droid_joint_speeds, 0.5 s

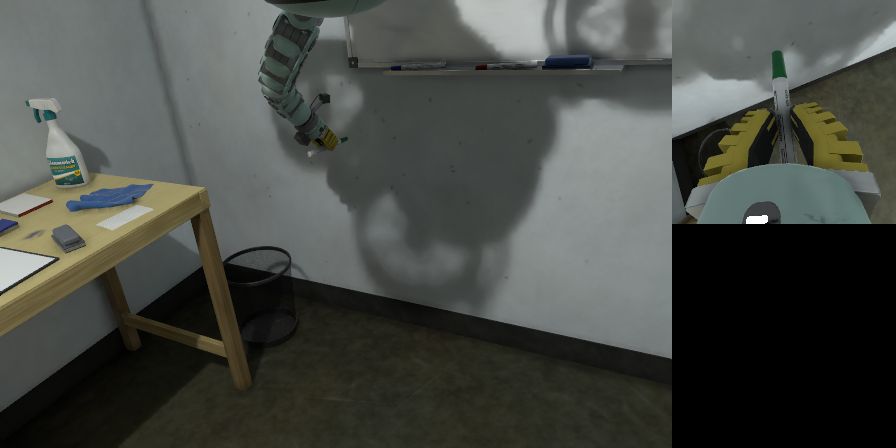R joints 18 -3 -19 18 -83 -16 79, 514 -39 752, 32 -52 -79, -86 -51 -1, 13. Torso joints 703. Camera -1059 260 1273, 88 -16 -44, -24 -96 -13

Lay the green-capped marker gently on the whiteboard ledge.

[0.00, 0.00, 0.01, -0.01, 0.00, 0.00, 0.03, 0.88, 0.089]
